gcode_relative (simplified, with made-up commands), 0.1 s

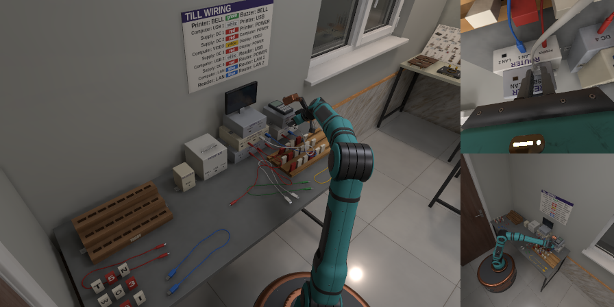R 836 -294 911, 63 19 -75, -29 96 0, 16. Camera -261 519 1807, 71 -29 -64, -38 -93 0

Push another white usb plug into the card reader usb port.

G91 G1 X1.4 Y0.2 Z-0.2 A0.0 B0.0 C0.0 S0.0
